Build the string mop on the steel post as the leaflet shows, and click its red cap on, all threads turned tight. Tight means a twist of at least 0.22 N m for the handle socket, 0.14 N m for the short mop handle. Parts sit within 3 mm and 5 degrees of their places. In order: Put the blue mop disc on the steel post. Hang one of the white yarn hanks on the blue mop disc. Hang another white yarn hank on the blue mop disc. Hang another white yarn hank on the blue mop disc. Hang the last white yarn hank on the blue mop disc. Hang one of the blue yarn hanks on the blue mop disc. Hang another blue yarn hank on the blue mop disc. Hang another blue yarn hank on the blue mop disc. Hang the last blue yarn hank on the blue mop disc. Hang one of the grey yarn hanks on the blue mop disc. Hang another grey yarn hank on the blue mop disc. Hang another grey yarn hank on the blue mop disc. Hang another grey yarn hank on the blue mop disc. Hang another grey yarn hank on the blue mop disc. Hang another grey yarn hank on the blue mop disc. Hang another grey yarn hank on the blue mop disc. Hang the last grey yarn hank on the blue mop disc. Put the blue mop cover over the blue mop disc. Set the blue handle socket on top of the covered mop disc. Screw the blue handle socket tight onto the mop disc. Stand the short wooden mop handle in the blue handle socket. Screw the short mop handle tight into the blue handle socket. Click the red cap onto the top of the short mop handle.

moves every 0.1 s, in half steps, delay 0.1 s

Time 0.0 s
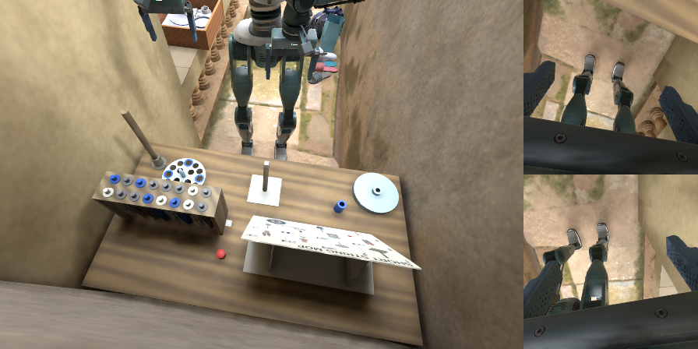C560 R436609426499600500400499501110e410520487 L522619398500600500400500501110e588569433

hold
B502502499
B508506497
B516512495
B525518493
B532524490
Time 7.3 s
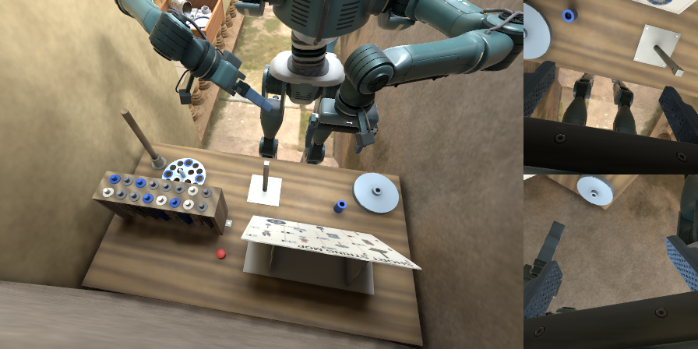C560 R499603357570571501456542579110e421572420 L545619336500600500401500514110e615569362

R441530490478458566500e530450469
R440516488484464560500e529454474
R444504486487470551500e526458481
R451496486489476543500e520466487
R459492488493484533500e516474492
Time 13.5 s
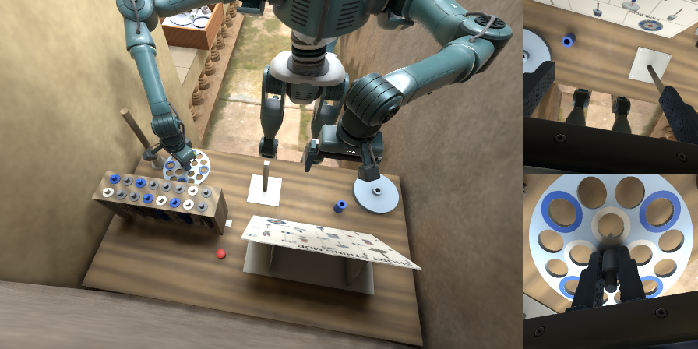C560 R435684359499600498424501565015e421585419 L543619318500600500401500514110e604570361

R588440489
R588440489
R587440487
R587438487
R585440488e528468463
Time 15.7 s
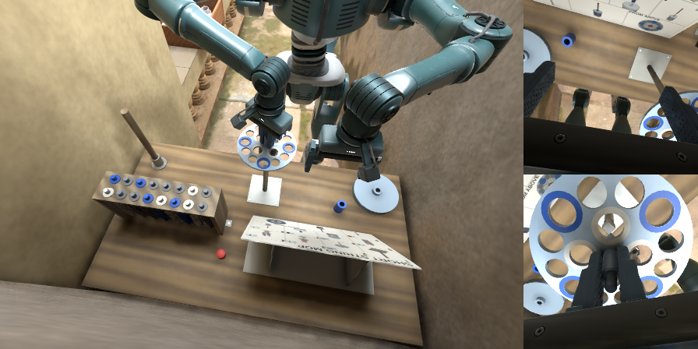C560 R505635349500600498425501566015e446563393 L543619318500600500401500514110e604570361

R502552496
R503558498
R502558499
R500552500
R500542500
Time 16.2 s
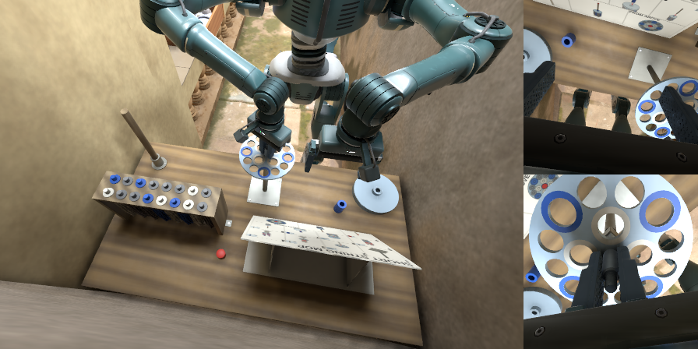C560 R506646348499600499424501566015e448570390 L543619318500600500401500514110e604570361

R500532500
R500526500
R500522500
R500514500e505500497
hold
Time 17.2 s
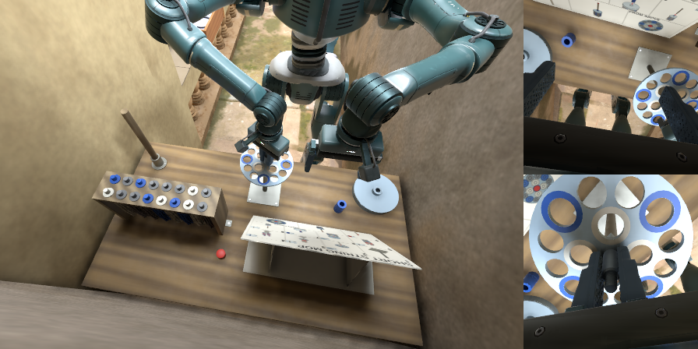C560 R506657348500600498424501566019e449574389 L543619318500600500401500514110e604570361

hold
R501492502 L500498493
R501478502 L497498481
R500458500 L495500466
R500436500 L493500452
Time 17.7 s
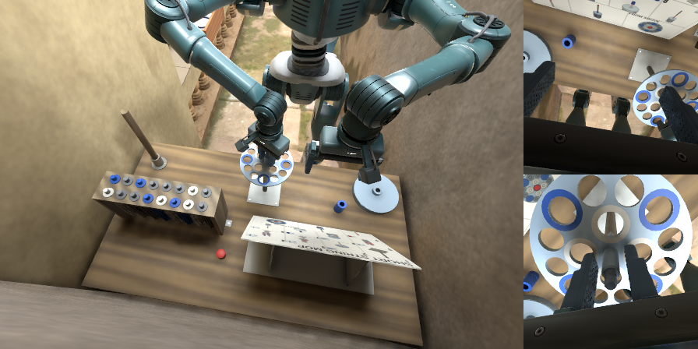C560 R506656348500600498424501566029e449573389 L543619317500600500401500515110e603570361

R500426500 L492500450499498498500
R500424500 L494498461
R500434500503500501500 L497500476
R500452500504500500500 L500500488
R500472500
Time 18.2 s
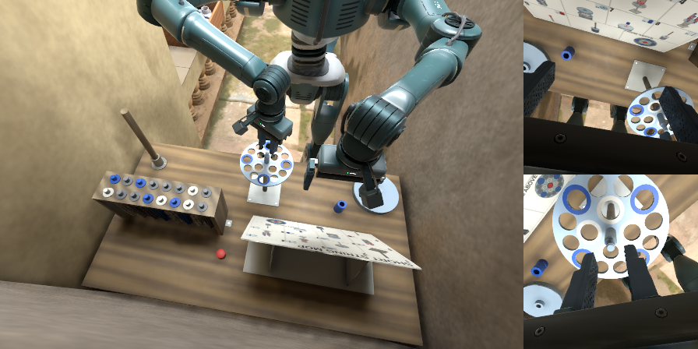C560 R506638348500600498425501566029e447565392 L541619307500600500401500514110e591571362

hold
hold
hold
hold
hold
B509497499
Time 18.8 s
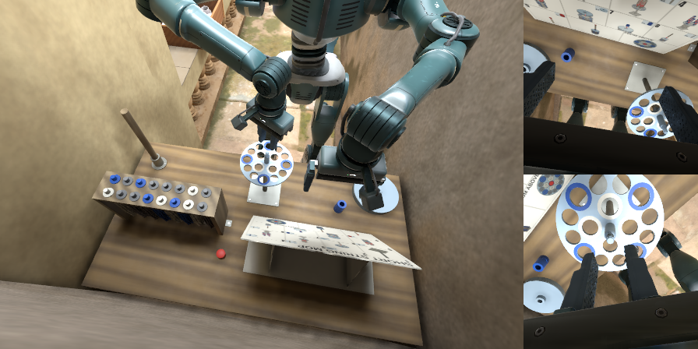C560 R506634348500600500425500566029e447564392 L542619306500600500401500514110e591571362

B524493499
B539489498
B544487498
B539488498
B524493499
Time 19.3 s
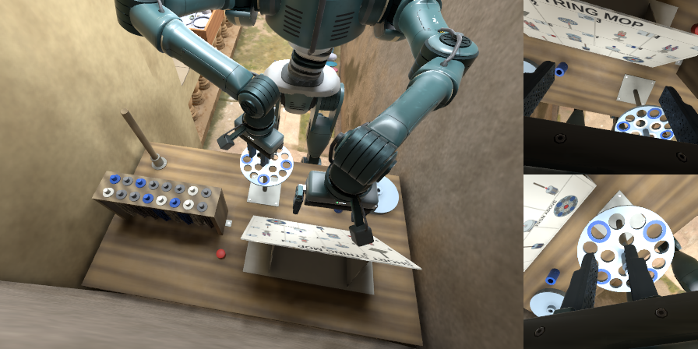C560 R498635333500600500425500566029e441564380 L534619291500600500401500514110e584571350

hold
hold
hold
hold
hold
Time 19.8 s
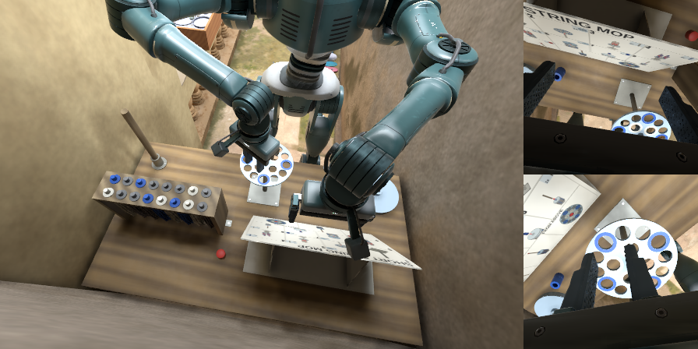C560 R497634331500600500425500566029e438564375 L532618288500600500401500514110e582571344

hold
hold
hold
hold
R482504497500496500500
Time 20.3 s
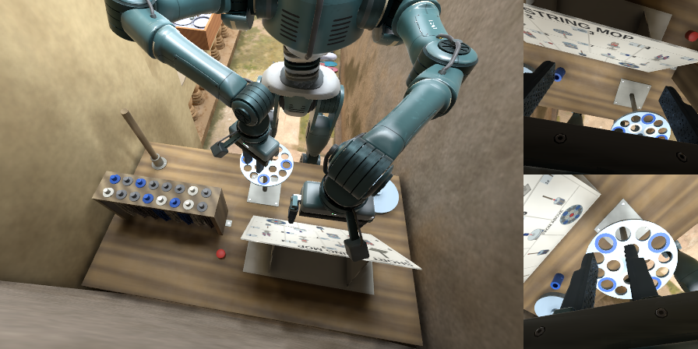C560 R497634331500600500425500566029e438564375 L532619288500600500401500514110e582571344

R459510495500492500500
R431518489500488500500
R413522487500484500500
R400526485500482500500
R396526486502480499500
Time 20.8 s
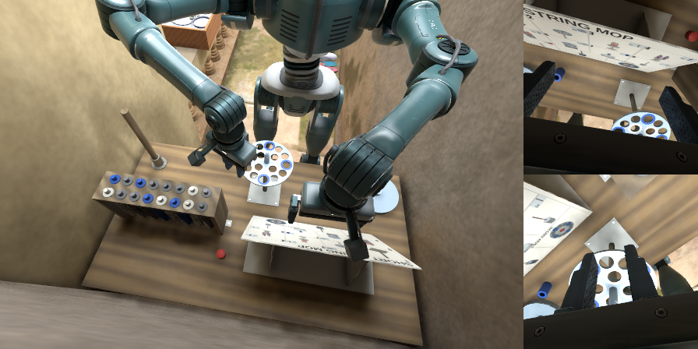C560 R482638328500600500419500558029e431567379 L532619288500600500401500514110e582571344

R395526484500480500500e462514536
R398528485500480500500
R410538486500484500500
R430550490500486500500
R458550494
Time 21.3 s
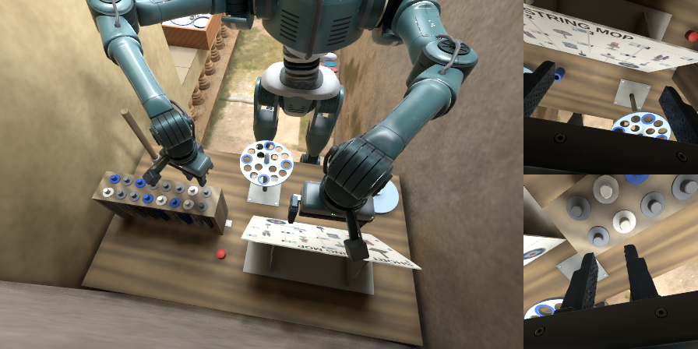C560 R458645325500600500411500545029e422572388 L532619288500600500401500514110e582571344

R482542497
R497524499
R500508500
hold
hold
R498512501
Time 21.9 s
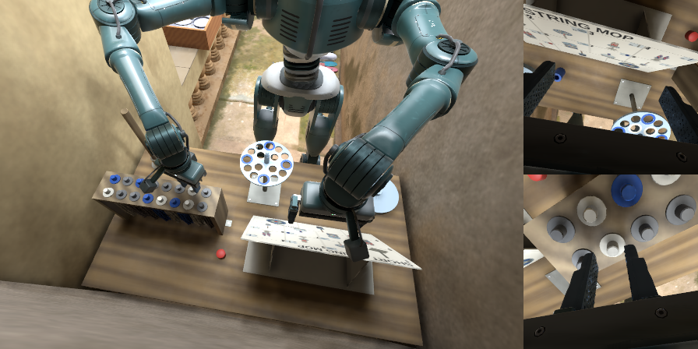C560 R452654324500600500409500542029e421576389 L532619288500600500401500514110e582571344

R498524501
R496530500
R497526499
R498516501
hold
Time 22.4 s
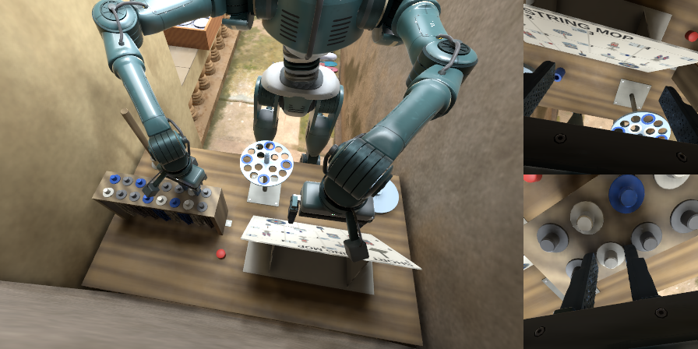C560 R451659324500600500409500542029e421579388 L532619288500600500401500514110e581571344

hold
R500500500500500500471
hold
hold
hold
hold
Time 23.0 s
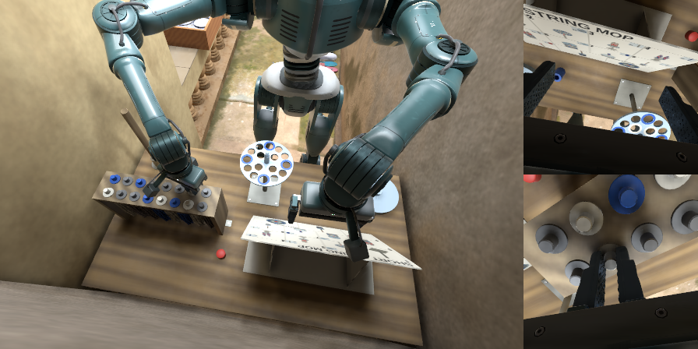C560 R451659324500600500409500542013e421579388 L532619288500600500401500514110e581571344

hold
R500496500
R500478500
R499456498
R499426498
R500406500e494458513
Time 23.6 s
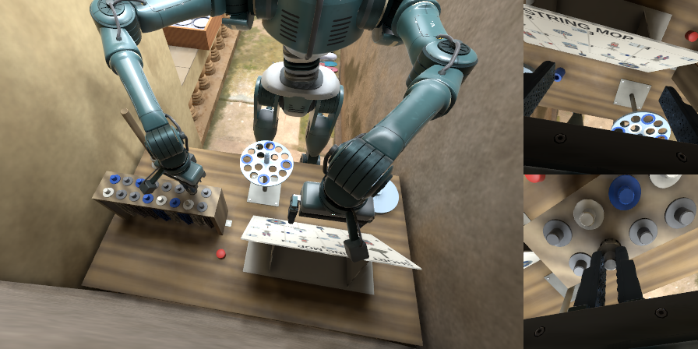C560 R451653324500600500409500542012e421577389 L532619288500600500401500514110e581571344

R502392499e497450514
R500390500e499454513
R500388500e500460512
R500388500e505456508
R502388499500498500500
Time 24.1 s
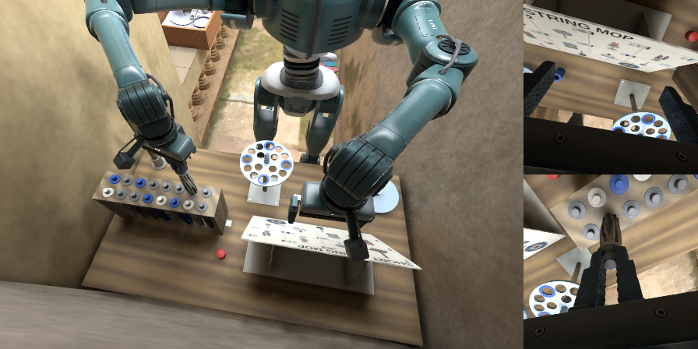C560 R451625324500600500409500542012e420566392 L532619288500600500401500514110e582571344

R508390502
R530402514500496500500
R555418527502492499500
R579446537500488500500
R593470545500488500500e517472494
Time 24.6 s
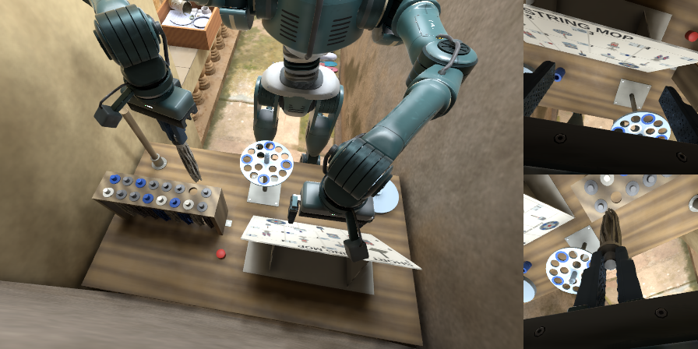C560 R457601327500600500408500539012e423556393 L532619288500600500401500514110e581571344

R600486548501488502500e521474489
R600492548502486499500e525478484
R602492548502486499500e529478482
R601492550502486499500
R602492548500486500500
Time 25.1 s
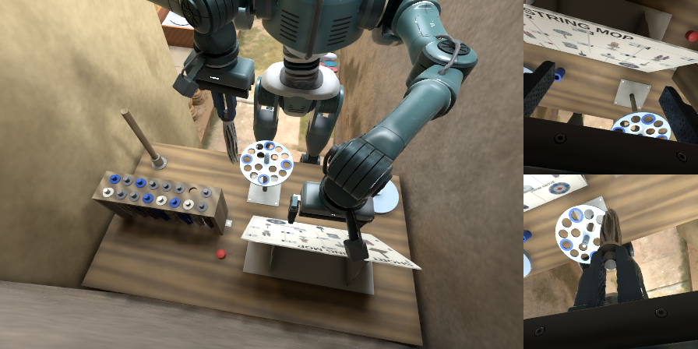C560 R483597339500600500404500528012e428550390 L532619288500600500401500514110e581571344

R600494548499488498500
R593500545501488497500
R583512540502490499500e546482475
R557538525502492499500e534494478
R530556514e516512480
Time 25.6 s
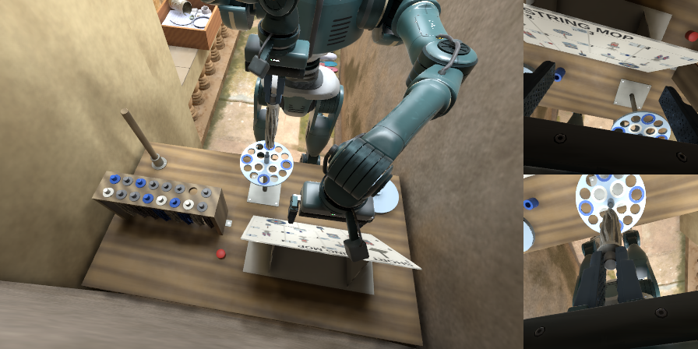C560 R510597352500600500401500517012e440544383 L532619288500600500401500514110e581571344

R510560505
R504548502
R501526502
R500508500
hold
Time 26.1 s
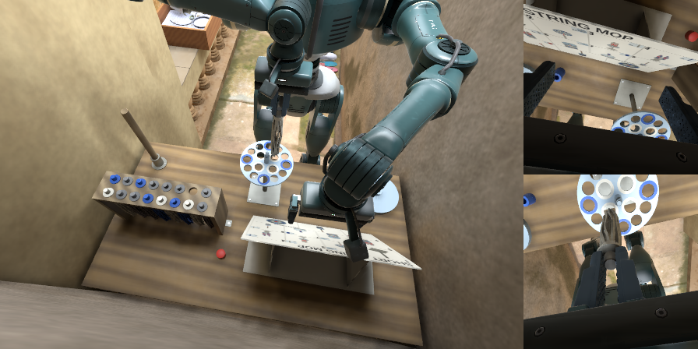C560 R512609353501600500401501516012e442548379 L532619288500600500401500514110e582571344

hold
R501520497
R502544496
R502568499
R500584500e505530482
R501600502
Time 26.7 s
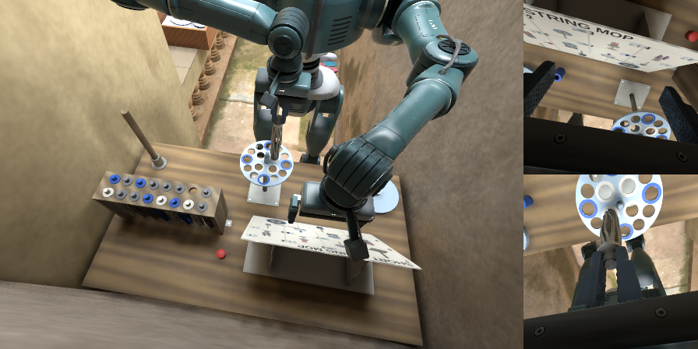C560 R512617352500600501401500516012e442552377 L532619288500600500401500514110e582571344

R501610502
R501612502
R501604502
R500582500498500501500e515534483
R500556500e510524489
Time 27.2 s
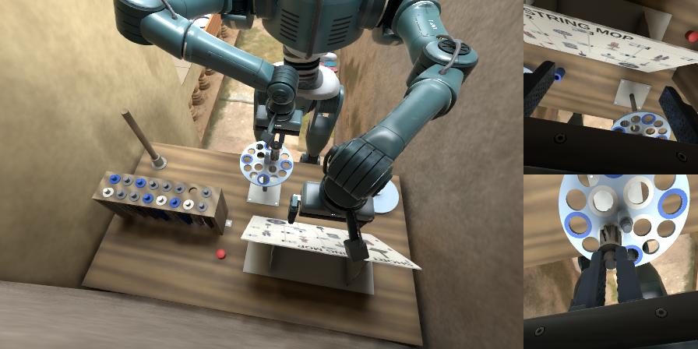C560 R513644352500600501401500515012e444564371 L532619288500600500401500514110e582571344

R502526499e504512495
R500508500
hold
hold
R500510500
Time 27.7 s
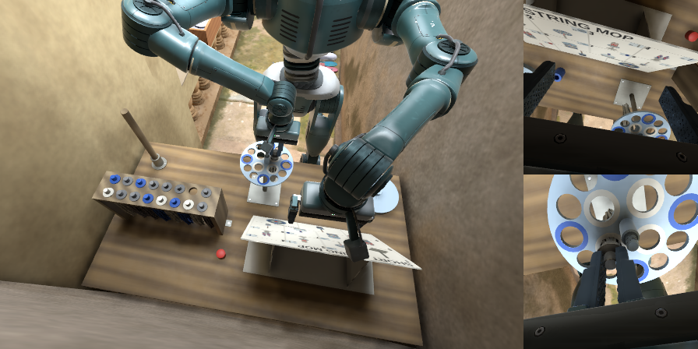C560 R513652352500600500401500515012e446568369 L532619288500600500401500514110e581571344

R501518502
R501524502
R500520500
R498514501
hold
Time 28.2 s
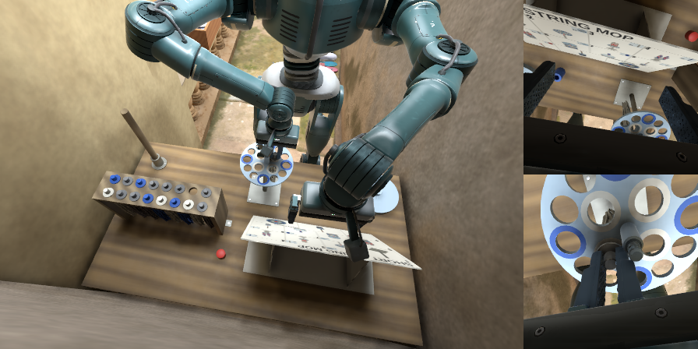C560 R513656353500600500401500515012e446570369 L532619288500600500401500514110e581571344

hold
hold
R502500499500500500510
R500500500500500500508
hold
hold
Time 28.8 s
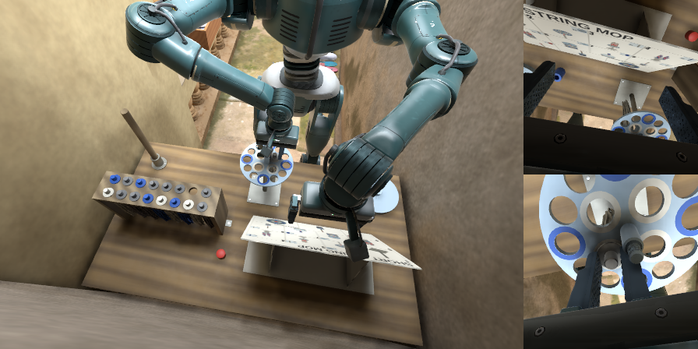C560 R513657353500600500401500515020e446571369 L532619288500600500401500514110e581571344

R500488500
R502468499
R499444498
R496424498
R480428487
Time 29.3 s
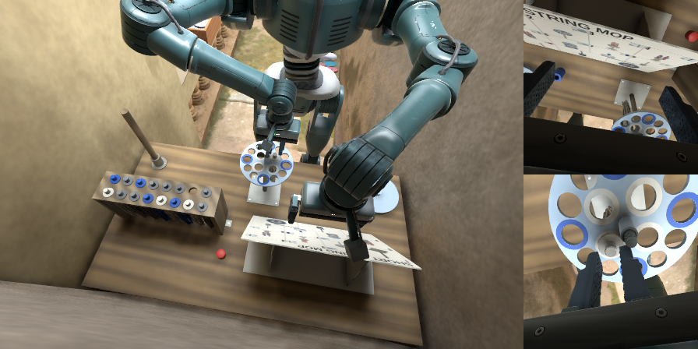C560 R513650353500600500401500515020e445567370 L532619288500600500401500514110e581571344

R457452473e463474528
R431478456e454490532
R415496445502502499500e452504533
R407508441500504500509
R405514440500508500500
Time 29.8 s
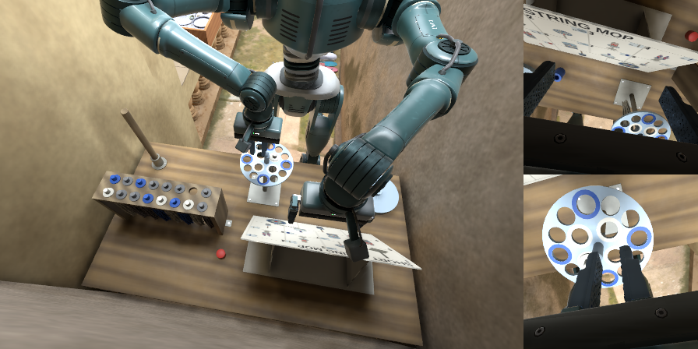C560 R497640343501600500401501516021e436563377 L532619288500600500401500514110e582571344

R405518440500512500500
R406522439500514500500
R406524439498516501500
R407526441498518501500
R407526441498518501500
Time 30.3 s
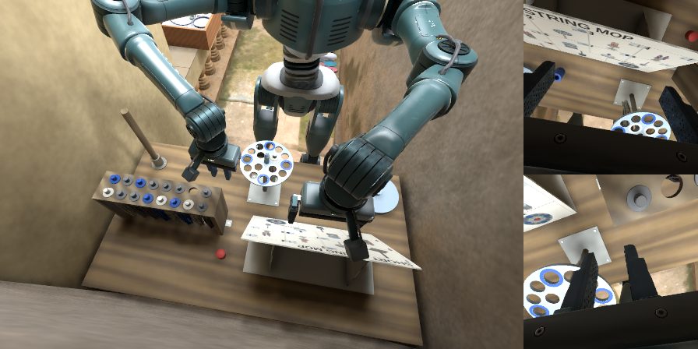C560 R472645327501600500404501528029e427568383 L532619288500600500401500514110e582571344

R407524441500518500500e501518494
R416530447500516500500
R435540458498512501500
R458546472498508501500
R483544485
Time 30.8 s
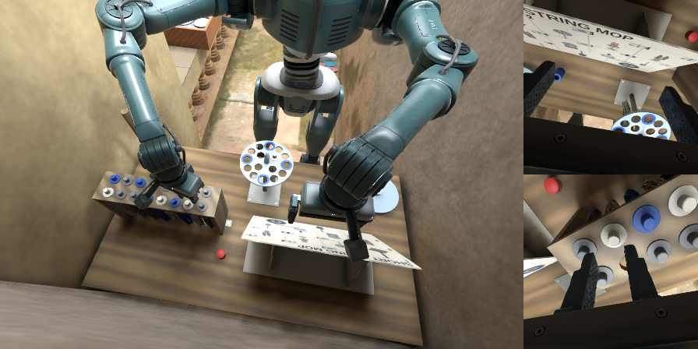C560 R451653315501600500409501541029e427575382 L532619288500600500401500514110e582571344

R498534497
hold
hold
hold
hold
R500502500
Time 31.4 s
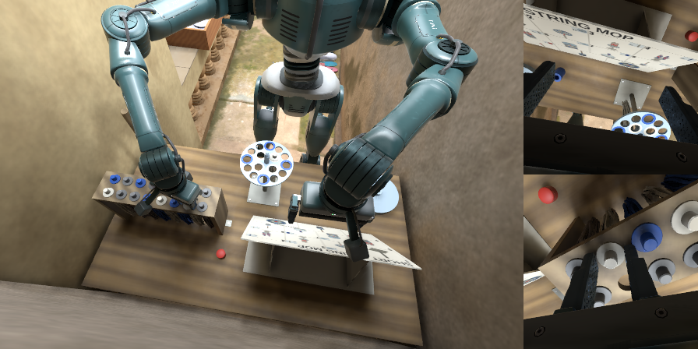C560 R450659314500600500409500541029e428578381 L532619288500600500401500514110e582571344

R500504500500500500471
hold
hold
hold
hold
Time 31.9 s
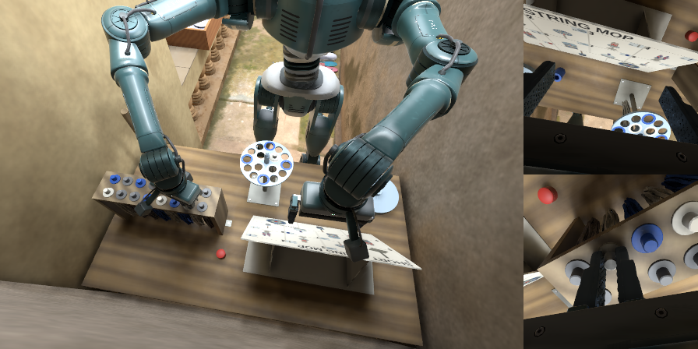C560 R450659314500600500409500541013e428579381 L532619288500600500401500514110e582571344

hold
R500496500
R500478500
R500456500
R500426500
R500404500
R501388497e499446510
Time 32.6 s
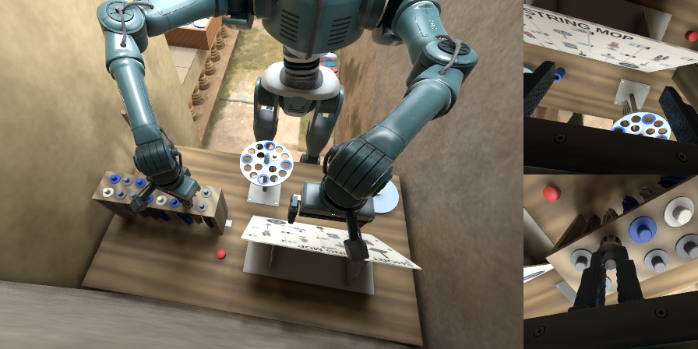C560 R450651314500600500409500541012e427575382 L532619288500600500401500514110e582571344

R500386500
R500386500
R500388500
R503390501
R513394506501498502500
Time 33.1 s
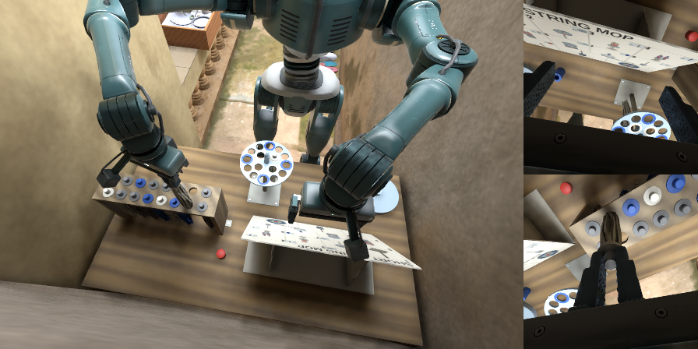C560 R450621314501600500409501541012e427562385 L532619288500600500401500514110e582571344

R538418523501494502500
R565448539500490500500e503466515
R583476551500486500500e500474514
R593490557502484499500e503480508
R597498559502484499500e507486500
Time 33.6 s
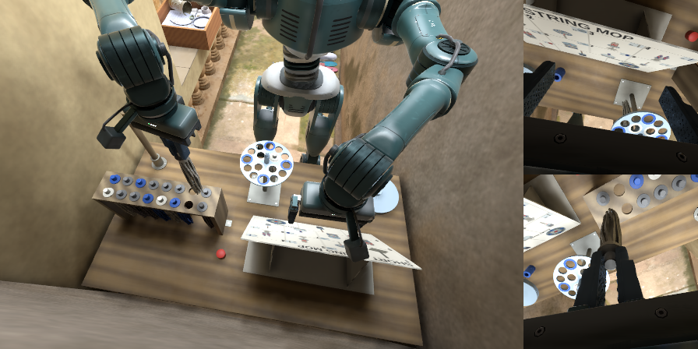C560 R462603321500600500406500535012e428553388 L532619288500600500401500514110e581571344

R599498558502484499500e512484497
R597500559500486500500e519482493
R597500559500486500500
R592506555502486499500
R581514548502486499500
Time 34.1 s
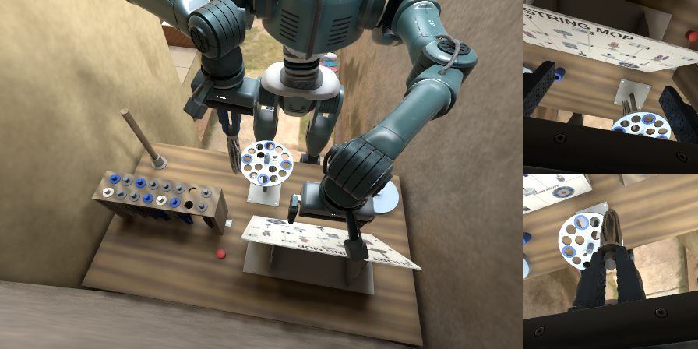C560 R487603336499600499403500522012e432549387 L532619288500600500401500514110e581571344

R554526532
R527534516
R509524506501498497500
hold
R500500500500500500500
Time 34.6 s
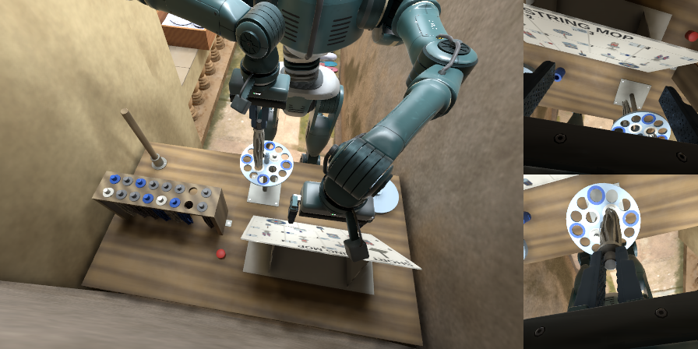C560 R500608343500600500401500516012e436549383 L532619288500600500401500514110e581571344

hold
hold
R497520499e498500501
R496544500
R498568501
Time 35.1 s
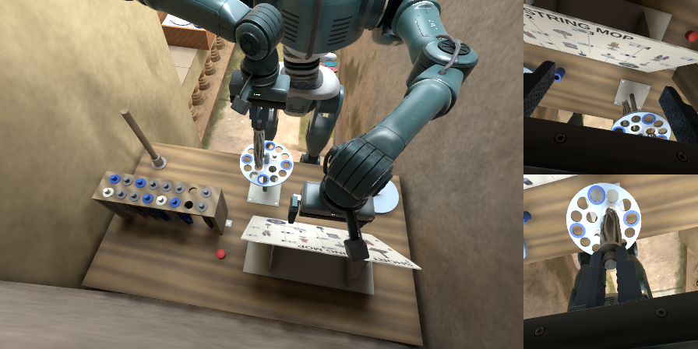C560 R500610343500600500401500516012e436549383 L532619288500600500401500514110e582571344

R500584500
R500600500
R501610502e505544478
R501612502
R501604502
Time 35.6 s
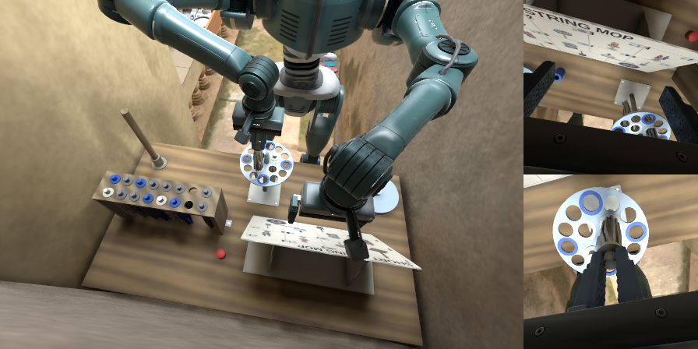C560 R500630343500600501401500516012e436559378 L532619288500600500401500514110e582571344

R498582501
R498554501
R500526500
hold
hold
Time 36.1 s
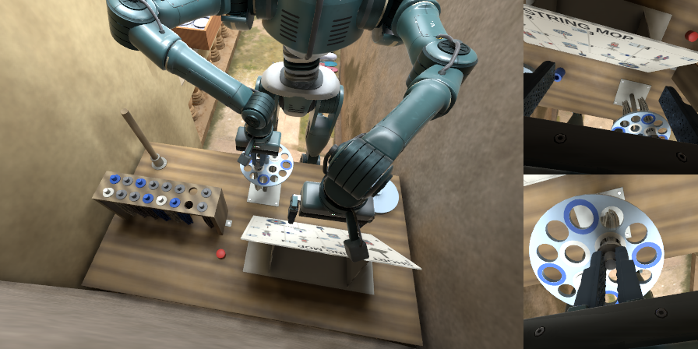C560 R500652343500600500401500515012e438568374 L532619288500600500401500514110e582571344

R500500500
R500502500
R501510502
R501518502
R500522500
R500522500
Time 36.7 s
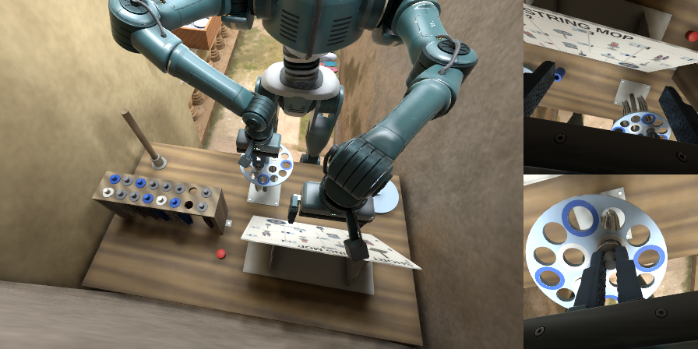C560 R500654344500600500401500515012e438569374 L532619288500600500401500514110e581571344

hold
hold
R500500500
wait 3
R500500500500500500510
R500500500500500500508
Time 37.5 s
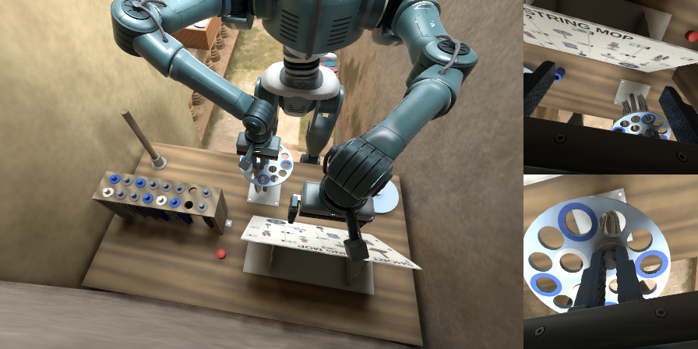C560 R500657344500600500401500515012e438571373 L532619288500600500401500514110e581571344

hold
hold
R500488500
R500468500
R499444498e493464512
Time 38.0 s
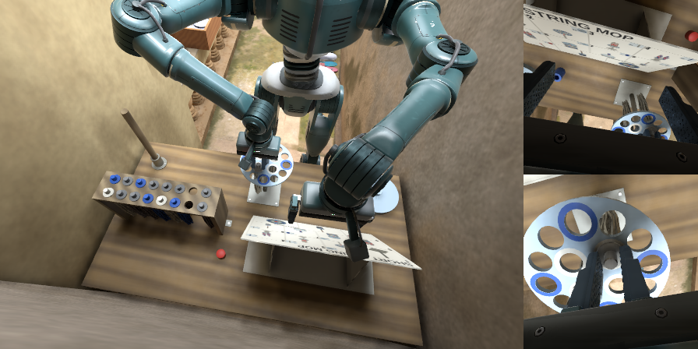C560 R500656344500600500401500515020e438570373 L532619288500600500401500514110e581571344

R494424499
R477428491
R450452482
R423478469
R406496461500502500500
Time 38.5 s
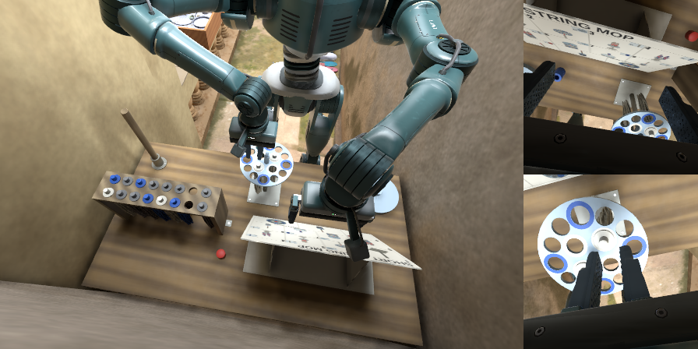C560 R495640342500600500401500516020e434562379 L532619288500600500401500514110e582571344

R398508459500506500509
R395514458500512500500e466514532
R393518459500518500500e472512527
R395520458500524500500
R395524458500526500500
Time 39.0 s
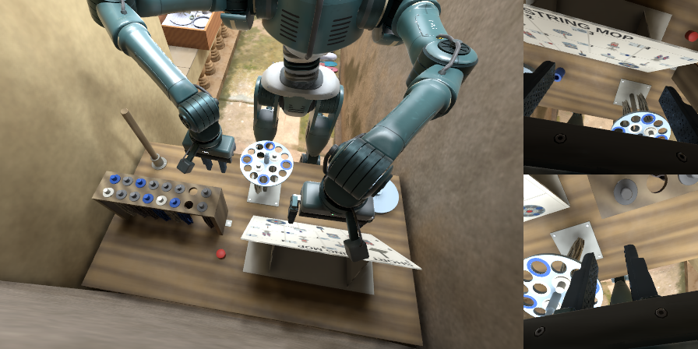C560 R469642331501600500403501523029e423566388 L532619288500600500401500514110e582571344

R396526457498526501500
R398526459499528503500
R398524459499528503500
R407528462498524501500
R427538471500520500500
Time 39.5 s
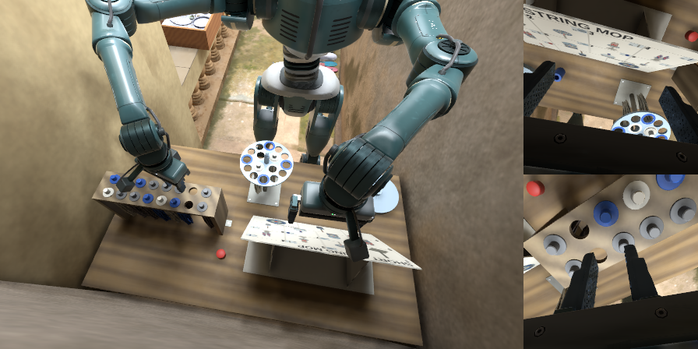C560 R441648321500600501411500546029e421572390 L532619288500600500401500514110e582571344

R454546480500512500500
R481546489498506501500e510516486
R498534497
R502516499
hold
